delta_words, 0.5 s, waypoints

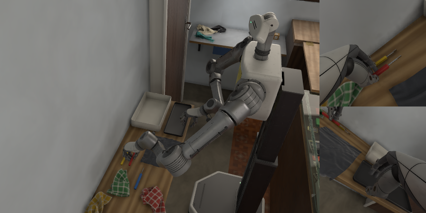R 191 1289 1296, -17 99 5, -94 -17 28, 34, tips 15 26 134, 25 76 135, 7 76 135, -11 76 131. L -146 1322 1062, 0 100 0, 94 0 -33, 8, tips 17 -38 134, 25 -62 135, 7 -62 135, -12 -60 132. Base. Camera 1371, 1 66 75, 100 -1 0

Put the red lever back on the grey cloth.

R right 0 open 1t500500500i500500500m500500500 L right 149 up 11 away 34 ccw 2 close 8t501486496i499508497m500502499r500502499 B500500500
